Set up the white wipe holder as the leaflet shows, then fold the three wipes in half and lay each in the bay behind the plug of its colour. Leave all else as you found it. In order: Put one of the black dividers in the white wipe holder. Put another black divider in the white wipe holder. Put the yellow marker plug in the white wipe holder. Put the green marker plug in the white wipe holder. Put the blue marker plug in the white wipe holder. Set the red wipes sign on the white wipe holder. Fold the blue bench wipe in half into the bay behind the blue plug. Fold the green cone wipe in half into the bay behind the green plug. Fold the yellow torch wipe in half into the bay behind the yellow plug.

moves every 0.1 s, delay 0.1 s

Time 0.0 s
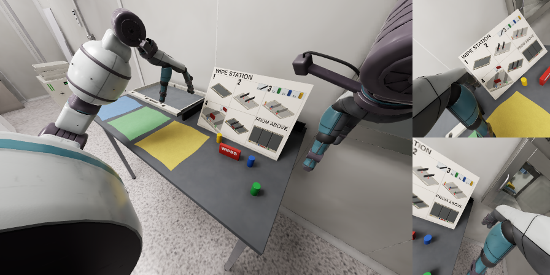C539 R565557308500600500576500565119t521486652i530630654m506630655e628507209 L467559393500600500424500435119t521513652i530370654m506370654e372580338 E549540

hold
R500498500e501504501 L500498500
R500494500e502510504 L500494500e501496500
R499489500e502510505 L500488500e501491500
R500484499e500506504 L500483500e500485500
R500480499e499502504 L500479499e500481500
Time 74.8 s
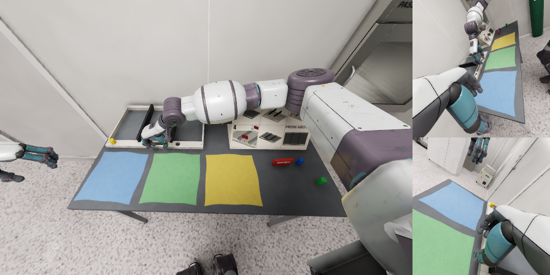C551 R440639345499600501401499515042t521527653i533590655m509589654e576562346 L347613302500600500419500441074t521490653i530395654m506395655e332538181 E485552

R555501488499501499500e553495484
R555500489499501500500e553494481
R555501489498501500500e553495477
R555500489499501499500e551492475
R555501488499501499500e550490472
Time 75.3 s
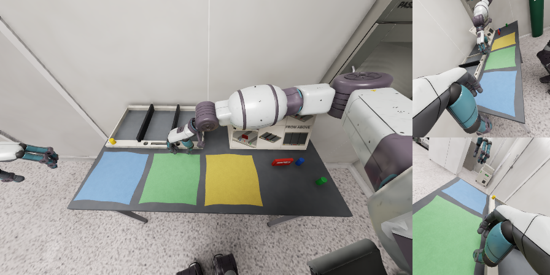C551 R473639338499600500401499517042t521527653i533590655m509589654e611559333 L347613302500600500419500441074t521490653i530395654m506395655e332538181 E485552

R555501488e550490469
R554500489499502500500e549489466
R555502489e548489462
R555501489499501499500e545487460
R555502489
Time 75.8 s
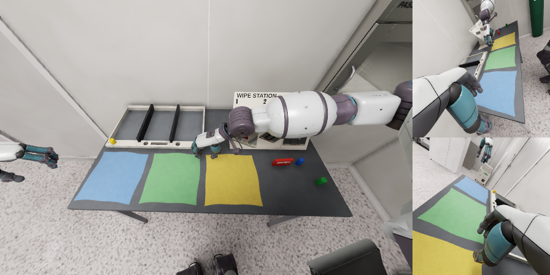C551 R503639332499600500402499519042t521527653i533590655m509589654e638553313 L347613302500600500419500441074t521490653i530395654m506395655e332538181 E485552

R554502488499501499500
R554502489
R554503488
R554503488499501500500
R554502489
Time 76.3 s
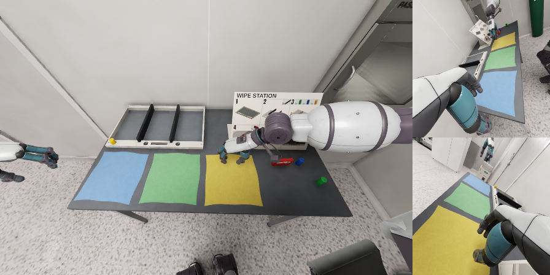C551 R532640326498600499402499521042t521527653i533590655m509589654e659546285 L347613302500600500419500441074t521490653i530395654m506395655e332538181 E485552

R554502489499501499500
R554502489
R554501489
R554500490e514488446 Le500500501
R554500489500501499500
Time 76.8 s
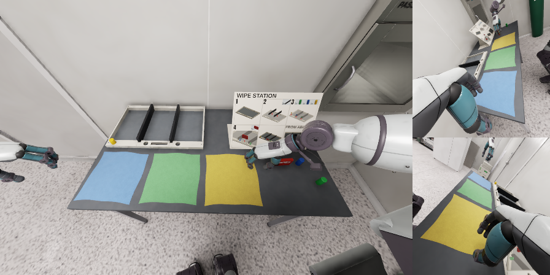C551 R561641320499600499402499522042t521527653i533590655m509589654e670539255 L347613302500600500419500441074t521490653i530395654m506395655e332538181 E485552

R554499490
R555499490499501499500
R554499490e503492454
R554498491e501496456
R554497491500501499500e499497458
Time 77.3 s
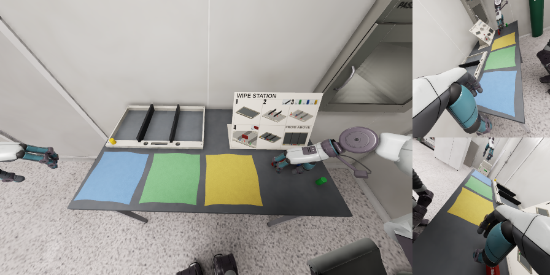C551 R591640314499600499403499523042t521527653i533590655m509589654e672534228 L347613302500600500419500441074t521490653i530395654m506395655e332538181 E485552

R555497491e498496462
R554498490499501499500e497497467
R552499491e496501474
R549500492
R540500494500501499500
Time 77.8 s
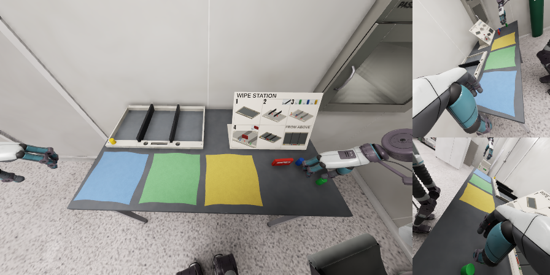C551 R619638309499600499403499525042t521527653i533590655m509589654e670533210 L347613302500600500419500441074t521490653i530395654m506395655e332537181 E485552

R529502496
R517504498
R508504500
hold
hold
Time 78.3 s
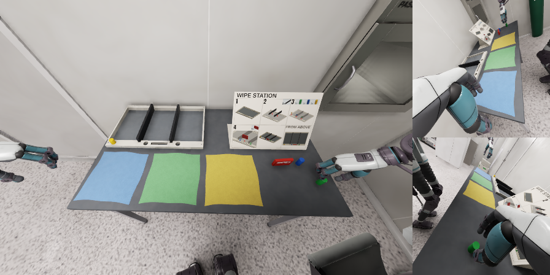C551 R628639308499600499403500526042t521527653i533590655m509589654e670534208 L347612302500600500419500441074t521490653i530395654m506395655e332537181 E485552

hold
R500508499i500498500m500499500
R500516499t500504500i500495500m500496500
R500520500
R500519501i500495500m500496500
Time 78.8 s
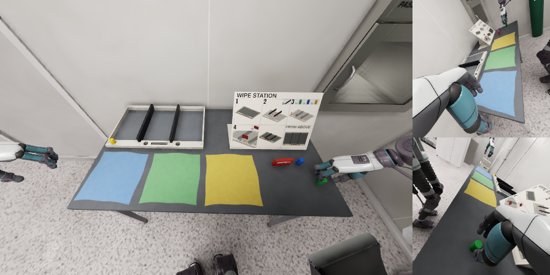C551 R628645308500600499403500526036t522530653i533586655m509586654e670534211 L347612302500600500419500441074t521490653i530395654m506395655e332537181 E485552

R500514500t500503500i500495500m500496500
R500509500t500503500i500495500m500496500
R500505499i500495500m500496500
Rt500503500i500495500m500496500
Rt500503500i500495500m500496500
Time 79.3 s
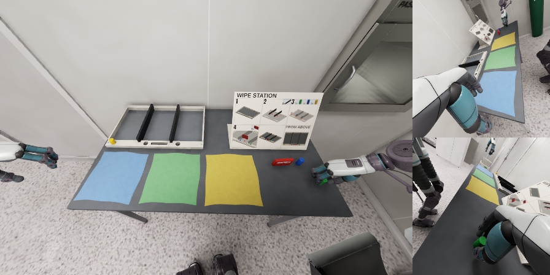C551 R628650308500600499403500526027t522533653i533579655m509581654e670535213 L347612302500600500419500441074t521490653i530395654m506395655e332537181 E485552

Rt500503500i500495500m500496500
Rt499504500i500495500m500496500
Ri500495500m500496500
Rt500504500i500495500m500496500
Rt500501500i500499500m501500500
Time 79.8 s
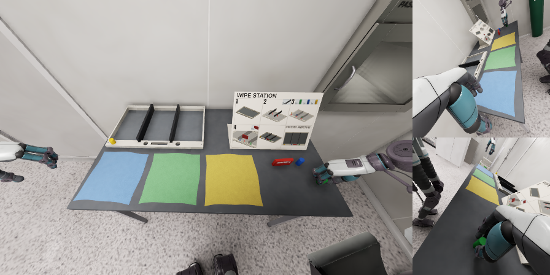C551 R628650308500600499403500526017t521537653i534572655m509575655e670535213 L347612302500600500419500441074t521490653i530395654m506395655e332537181 E485552

Rt501505499i500498499m500499499
R500500500t501509497i499496498m500497498
R499499500t501512497i499495498m499495498
R497493501500501500500i499495498
R493486502499502500500i499494498m499494498
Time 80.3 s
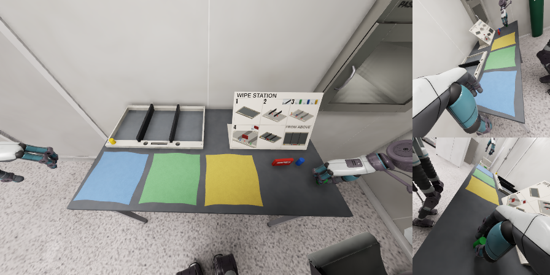C551 R628648308500600499403500526014t521539653i534572655m509575654e670535212 L347612302500600500419500441074t521490653i530395654m506395655e332537181 E485552

R483481504499504499500m500494498e499496497
R472480508498506498500
R460482512498508498500
R453486514497509498500
R450489516498509498500e503494527
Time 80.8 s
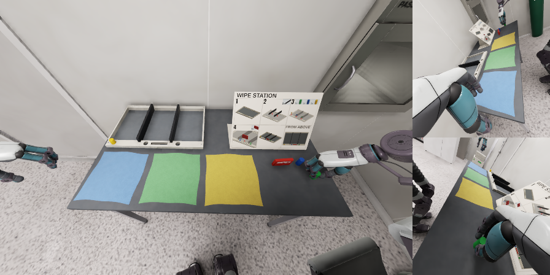C551 R611639313503600495408505538014t521539653i534571654m509575654e671530217 L347612302500600500419500441074t521490653i530395654m506395655e332537181 E485552

R450492517498508499500e503499531
R450493518499508500500e502502535
R450495518499508500500e501505538
R450494519499508500500e500508540
R451496520499507500500e498511544
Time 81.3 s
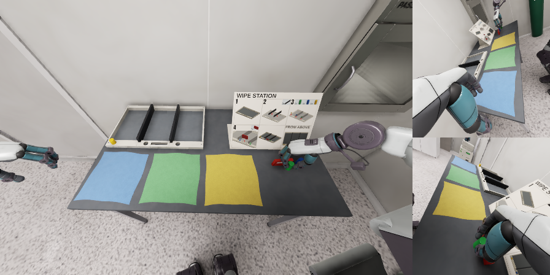C551 R584636322504599491414508551014t521539653i534571654m509575654e672532238 L347613302500600500419500441074t521490653i530395654m506395655e332538181 E485552

R452497521500507500500e496513545
R452498520501507501500
R452498521501508501500
R451499521501509501500
R451501520501510501500
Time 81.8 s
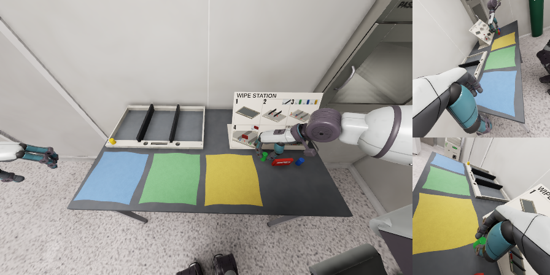C551 R557635333502599490423508563014t521539653i534571654m509575654e667540264 L347613302500600500419500441074t521490653i530395654m506395655e332538181 E485552

R452502520501510501500
R452503520501512501500
R452504519501513501500e472515554
R451505518501514500500
R451505518501516500500
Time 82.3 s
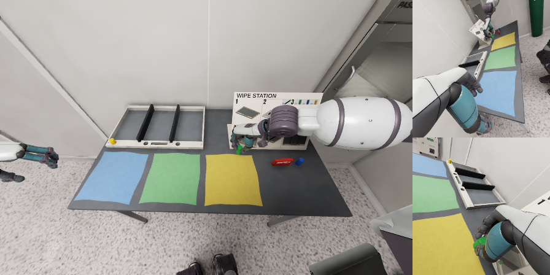C551 R531636344499600491439507579014t521539653i534571654m509575654e654549294 L347613302500600500419500441074t521490653i530395654m506395655e332538181 E485552

R451506516501517500500
R450505516501517500500
R450505515502518500500e451522549
R450504513502518500500e447521546
R449501513502518500500e443521543
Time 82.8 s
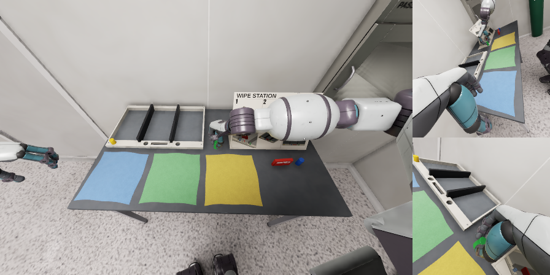C551 R506638351496600493464505593014t521539653i534571654m509575654e635559315 L347613302500600500419500441074t521490653i530395654m506395655e332538181 E485552

R449500511501518499500e439521540
R449497510502517498500e435518536
R449494509502516498500e433515532
R449492509502515498500e431512528
R449494507502515497500e430511524
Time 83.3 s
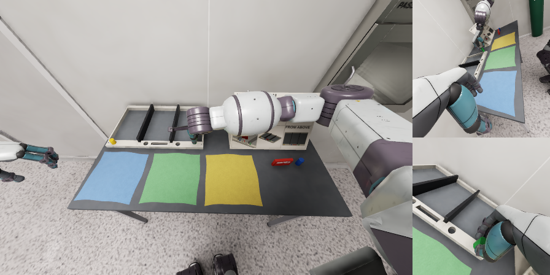C551 R475636358495600497498503600014t521539653i534571654m509575654e594570339 L347613302500600500419500441074t521490653i530395654m506395655e332538181 E485552

R451496507502514497500e431509518
R456503505502512497500e439510512
R473513503502507498500
R490520501
R500516501
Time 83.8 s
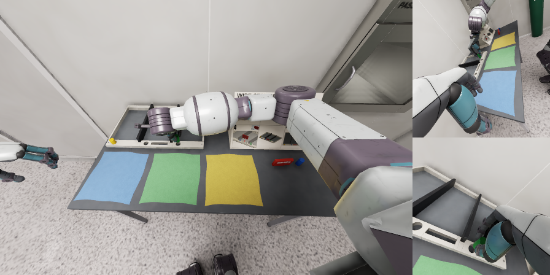C551 R457640360499600500515500599014t521539653i534571654m509575654e570576344 L347613302500600500419500441074t521490653i530395654m506395655e333538181 E485552

R502508500500500500500
hold
hold
Rt502511497
hold
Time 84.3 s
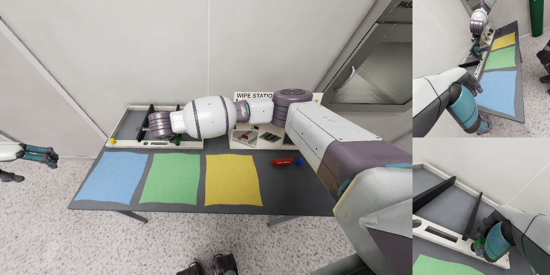C551 R457642360499600500515500599014t521539653i534571654m509575654e569577343 L347613302500600500419500441074t521490653i530395654m506395655e332538181 E485552

hold
R500502500498500500500
R499505500497500500500
R498506501497500501500
R498505501498500501500
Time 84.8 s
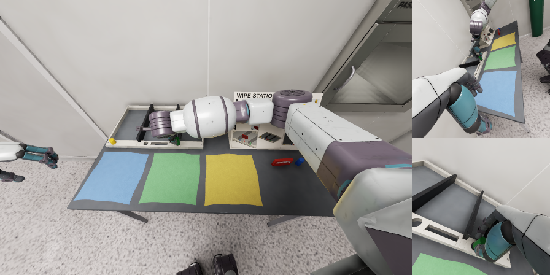C551 R457643360499600497515504599014t522539653i534571654m509575654e569578343 L347613302500600500419500441074t521490653i530395654m506395655e332538181 E485552

R500505500
R500505500
R500506500e499499500
R500507500
R500499500
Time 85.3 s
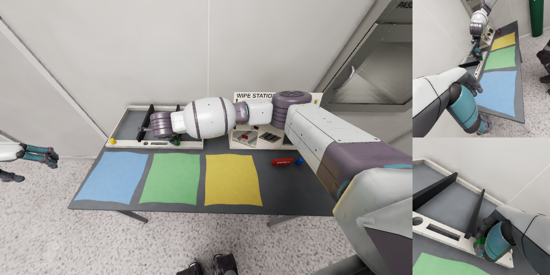C551 R456645361498600496515504599014t522539653i534571654m509575654e569579343 L347613302500600500419500441074t521490653i530395654m506395655e332538181 E485552

hold
hold
hold
hold
hold
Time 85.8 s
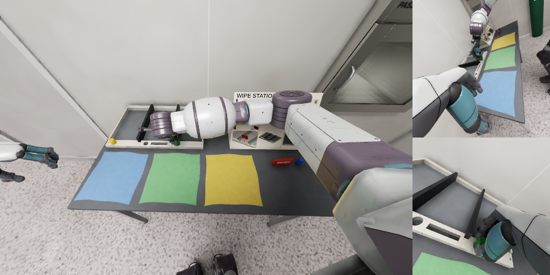C551 R457645360498600496515504599014t522539653i534571654m509575654e569578343 L347613302500600500419500441074t521490653i530395654m506395655e332538181 E485552

R500505500t501514496i498493498m499492497
R500511500t502524492i497488496m499488495
R500517499t503532488i497484494m499484493
R501523499
R501524499t503533488m499484493
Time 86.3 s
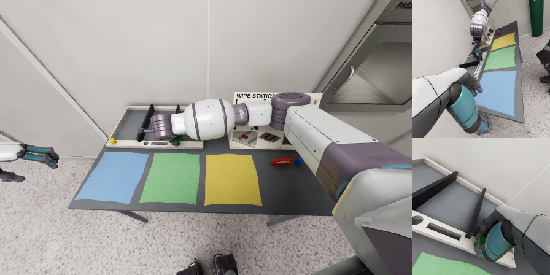C551 R456649361498600496515504599012t522540652i534569654m509574654e569581343 L347613302500600500419500441074t521490653i530395654m506395655e332538182 E485552

R501520500
R501519500t504533487i496486494m499485493
hold
R501515500
R502510500
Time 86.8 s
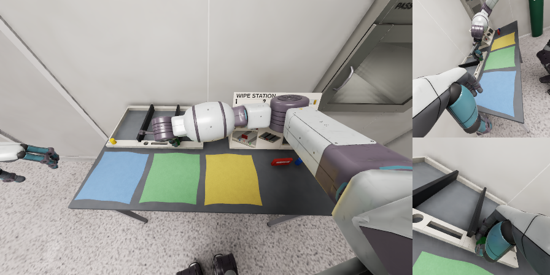C551 R456650361498600497515503599011t521540652i533568654m508574653e568582343 L347613302500600500419500441074t521490653i530395654m506395655e332538182 E485552

R502508500
R501506500
R501505500
hold
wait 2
R502504500t502517495i499493497m500492497
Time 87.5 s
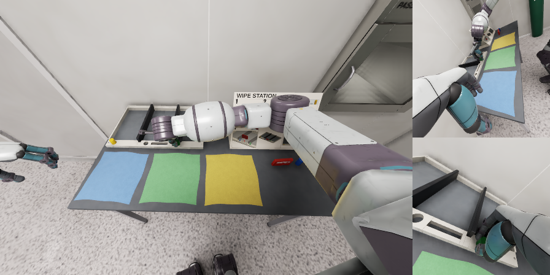C551 R456649361498600496515504599011t521540652i533568654m508574653e569582342 L347613302500600500419500441074t521490653i530395654m506395655e332538181 E485552

R502503500t500499500i500499500m500499500
R501501500i500501500m500501500
R501499500
R501495500t500500499i499501500m500501500
R501489500i499501500m500501500
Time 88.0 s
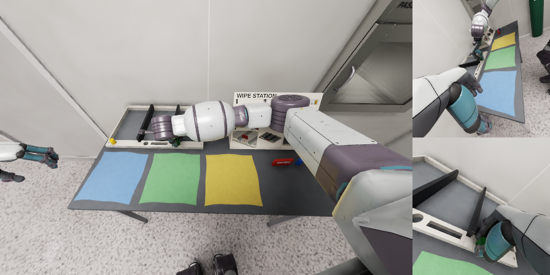C551 R457648360498600496515504599016t521537653i533571654m508576654e569581342 L347613302500600500419500441074t521490653i530395654m506395655e332538181 E485552

R501482500t500496500i499505500m500505500e500489504
R502478500t500492500i500514499m500511500e502486505
R512481498500498499500t500489501i500518499m501512500
R525487496499496499500i501514500
R540493495499495500500t500496501i501506501m501504501e543490494
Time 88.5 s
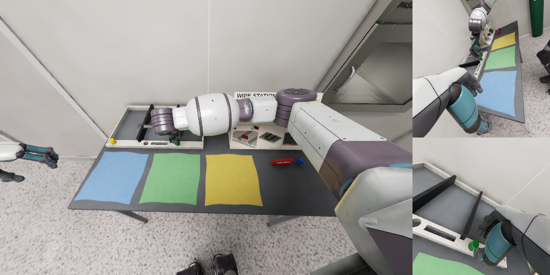C551 R462639360499600496512504599041t521527653i533588654m509588654e576575343 L347613302500600500419500441074t521490653i530395654m506395655e332538181 E485552

R549496494499494500500e553489490
R553498492499493499500t500501500e557489485
R552499491499493499500e557488481
R551501490499493500500e557488477
R551502490499493500500e557488473
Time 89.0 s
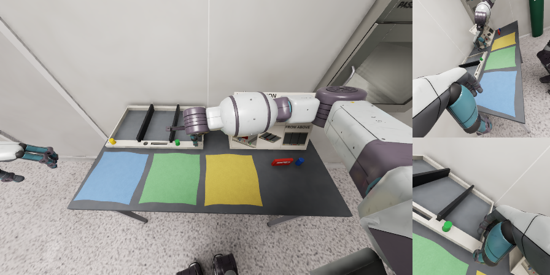C551 R487637356500600496501504600042t521527653i534589655m509590655e599570337 L347613302500600500419500441074t521490653i530395654m506395655e332538181 E485552

R551501489499493500500e557486470
R551500488499493501500e556485465
R551500487499493501500e555483461
R551499488499493501500e553481457
R551500488499494501500e550480454
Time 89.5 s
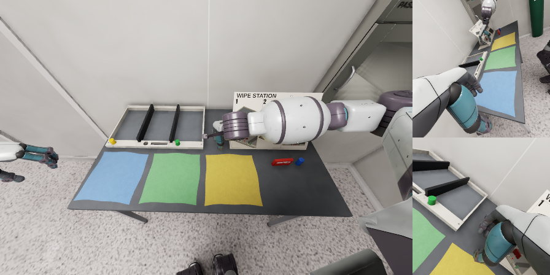C551 R517637349499600495486505599042t521527653i534589655m509590655e636560314 L347613302500600500419500441074t521490653i530395654m506395655e332538181 E485552

R552502488498494501500
R552501490499495501500
R552501492499496500500
R552501492500496500500
R552501493500497500500
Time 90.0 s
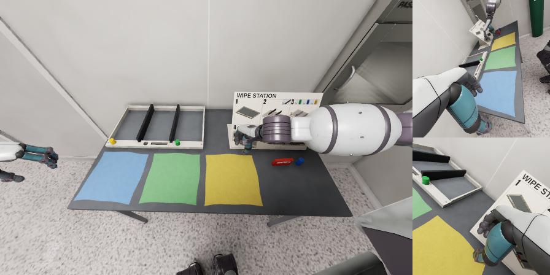C551 R545638344499600494477506597042t521527653i534589655m509590655e658549285 L347613302500600500419500441074t521490653i530395654m506395655e332537181 E485552

R552501494500497500500
R552501494500497500500
R552500493501497500500
R552499493501497500500
R552498492501497500500e510478450
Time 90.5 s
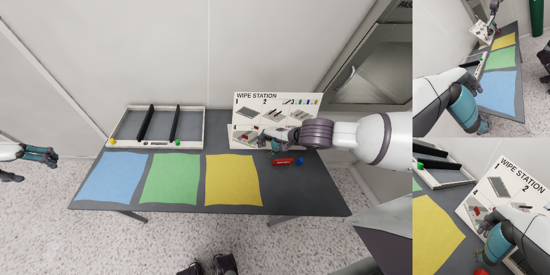C551 R574638340499600495471505595042t521527653i534589655m509590655e669536257 L347613302500600500419500441074t521490653i530395654m506395655e332537181 E485552

R552498492501496500500e508480450
R552497492501496500500e504478456
R552498491501496500500e501475462
R549498491501495500500e499475468
R546500491501496499500
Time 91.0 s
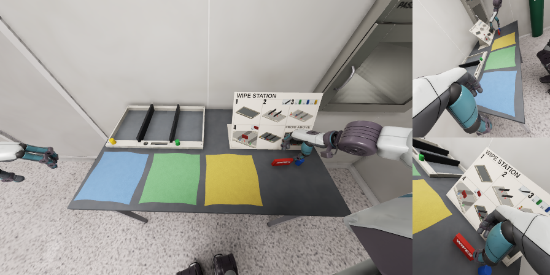C551 R601637336500600497463502593042t521527653i534589655m509590655e671523234 L347613302500600500419500441074t521490653i530395654m506395655e332538181 E485552

R537502493501497499500
R527505495501497500500
R515506498
R507505499
hold
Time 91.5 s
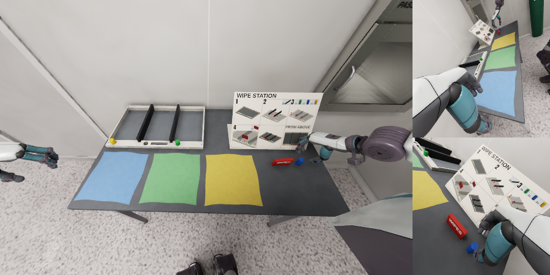C551 R614639333500600499459501591042t521527653i534589655m509590655e670516230 L347613302500600500419500441074t521490653i530395654m506395655e332538181 E485552

hold
R500500500
hold
R500502500t500502500i500498500m500498500
R499509500t500505500i500495500m500494500
R499516500501500500500i500495500
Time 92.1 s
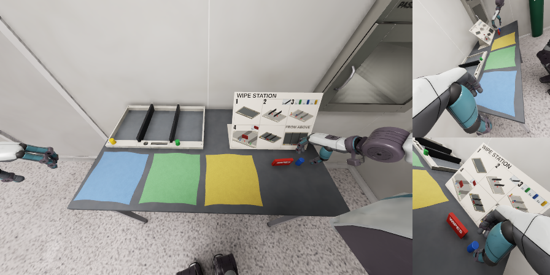C551 R614641333500600499459501591038t521529653i534587655m509588655e670517231 L347613302500600500419500441074t521490653i530395654m506395655e332538181 E485552

R499520500t500504500i500495500m500494500
R499519500t500504500i500495500m500494500
R500515500t500504500i500495500m500494500
R500510500t500504500i500495500m500494500
R500505500t500504500i500495500m500494500
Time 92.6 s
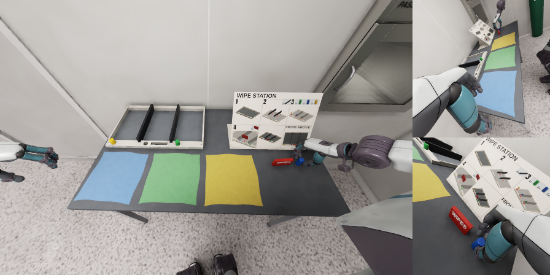C551 R614649334500600500459500591024t522535653i534579655m509578655e671523234 L347613302500600500419500441074t521490653i530395654m506395655e332538181 E485552

Rt500504500i500495500m500494500
Rt500504500i500494500m500494500
Rt499500500i500494500m500499499
Ri500494500
Rt500506498i499499499m500496498
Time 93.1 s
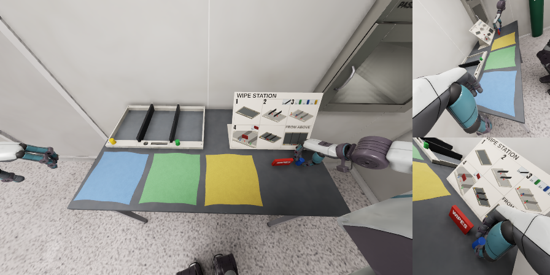C551 R614650334500600500459500591017t521536654i534572655m509574655e671523234 L347613302500600500419500441074t521490653i530395654m506395655e332538181 E485552

Rt501511497i499499498m500494498
Rt502512497i499499498
R499499500t501510498i499497499
R498492501i499496499
R496484502
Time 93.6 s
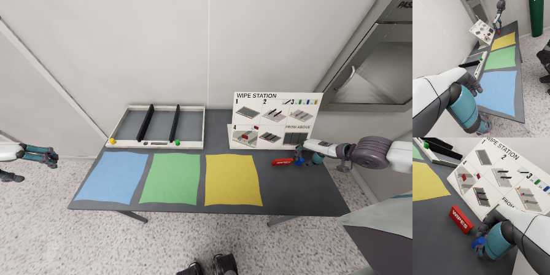C551 R613648334500600500459500591015t522538653i533574655m509574655e671523233 L347613302500600500419500441074t521490653i530395654m506395655e332538181 E485552

R490476504e499495494
R482469507499501499500
R473465511499501498500
R465466513499501498500
R459470514499502499500
